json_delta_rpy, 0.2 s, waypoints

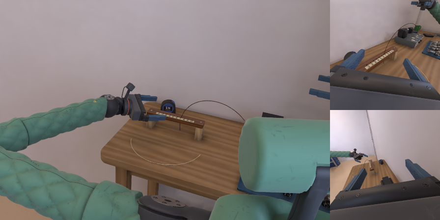R 843 -73 312, 27 96 -7, 96 -26 12, 110. L 709 489 140, 65 -74 -17, -76 -62 -19, 110. Camera -387 105 780, 83 27 -49, 34 -94 7

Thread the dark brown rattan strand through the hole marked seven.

{"done": true}
